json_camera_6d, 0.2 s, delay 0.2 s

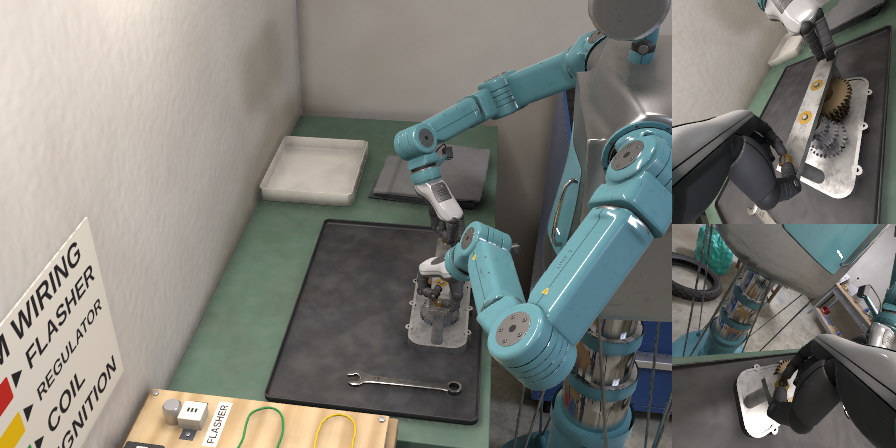R 232 38 1695, 3 82 56, 47 49 -74, 6, tips 17 32 106, 18 62 107, 7 43 71. L 194 155 1525, 3 84 54, 69 38 -62, 5, tips 18 -32 106, 19 -60 107, 7 -43 72. Base. Camera 1089, -3 -83 -56
{"right": {"position": [0.232, 0.038, 1.695], "rotation": [0.882, -0.287, 0.373, 0.470, 0.487, -0.736], "gripper": 0.006, "thumb": [0.017, 0.032, 0.106], "index": [0.018, 0.062, 0.107], "middle": [0.007, 0.043, 0.071]}, "left": {"position": [0.194, 0.155, 1.525], "rotation": [0.726, -0.388, 0.568, 0.688, 0.378, -0.620], "gripper": 0.005, "thumb": [0.018, -0.032, 0.106], "index": [0.019, -0.060, 0.107], "middle": [0.007, -0.043, 0.072]}, "base": [0.000, 0.000, 0.000]}

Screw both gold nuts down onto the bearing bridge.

{"right": {"position": [0.231, 0.038, 1.696], "rotation": [0.961, 0.129, -0.243, -0.273, 0.544, -0.793], "gripper": 0.000, "thumb": [0.018, 0.039, 0.103], "index": [0.019, 0.054, 0.104], "middle": [0.007, 0.043, 0.067]}, "left": {"position": [0.195, 0.154, 1.526], "rotation": [1.000, -0.020, -0.024, -0.009, 0.554, -0.832], "gripper": 0.000, "thumb": [0.018, -0.039, 0.103], "index": [0.020, -0.053, 0.104], "middle": [0.007, -0.043, 0.067]}, "base": [0.000, 0.000, 0.000]}
